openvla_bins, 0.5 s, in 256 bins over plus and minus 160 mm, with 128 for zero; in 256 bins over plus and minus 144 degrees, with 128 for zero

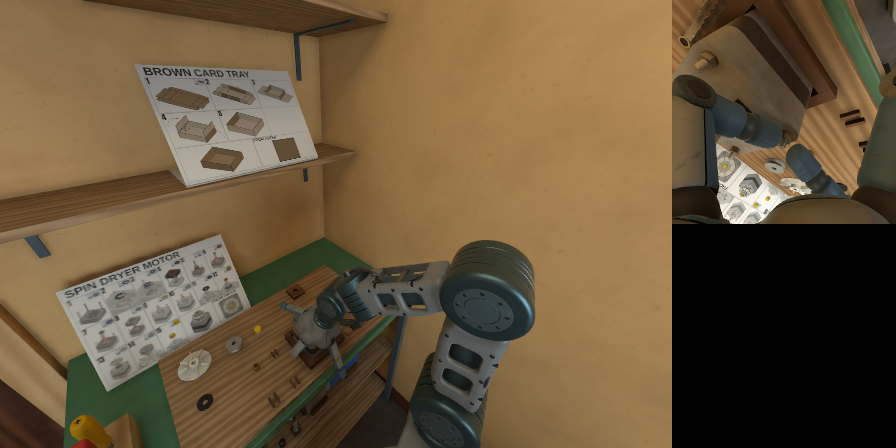R -75 333 686, -30 67 68, -64 39 -66, 12, tips 0 -16 127, 124 0 139, 0 16 127, -123 0 139. Base. Camera 729, 0 -87 -50

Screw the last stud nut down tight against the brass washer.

128 130 126 128 108 117 19 128 128 128 128 128 128 128 128 128 128 128 128 128 128 128
